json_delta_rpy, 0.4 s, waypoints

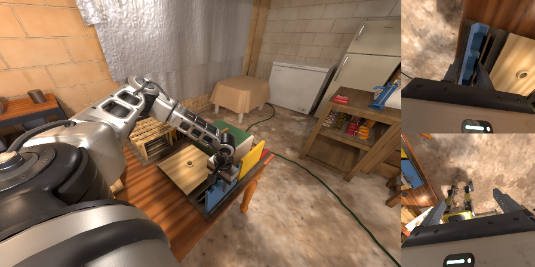R 353 -197 550, 0 0 -100, 0 -100 0, 110. L 408 267 135, 0 0 -100, -1 100 0, 40. Base. Head 46 35. Camera 101 63 646, 57 58 -58, 72 -70 0

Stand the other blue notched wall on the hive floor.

{"right": {"position": {"x": -0.1, "y": 0.0, "z": 0.0}}, "left": {"position": {"x": 0.1, "y": 0.0, "z": -2.4}, "rotation": {"roll": -0.2, "pitch": -0.3, "yaw": 0.0}}, "base": {"forward": 0.1, "left": 0.0, "turn_left": 0.0}}
